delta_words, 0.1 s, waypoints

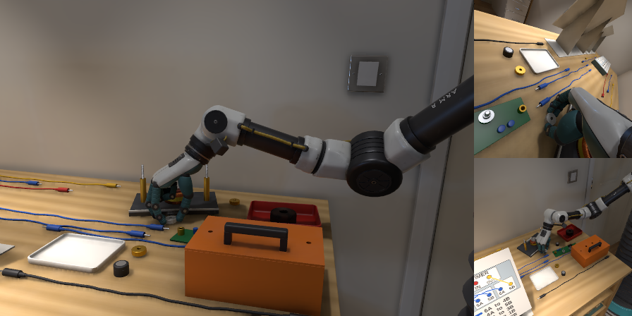R -132 303 707, 0 100 0, -97 0 -23, 19, tips 15 31 123, 23 65 126, 6 66 125, -10 40 63, -21 39 57. Base. Camera 1138, 1 23 97, 100 -3 0

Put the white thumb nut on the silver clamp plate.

R up 18 away 2 cw 1 close 14t501509498i499494499m500494498r500500496l501500498 B500501500
